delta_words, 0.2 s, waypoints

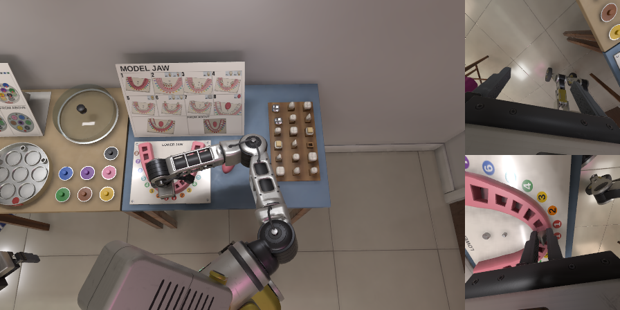R -229 1158 273, 0 100 0, 17 0 -99, 15. L -591 948 -10, 0 100 0, 79 0 61, 110. Base. Camera 1207, -1 95 32, 100 1 0

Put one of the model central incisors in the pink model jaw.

R down 1 open 15 L right 0 B500500500
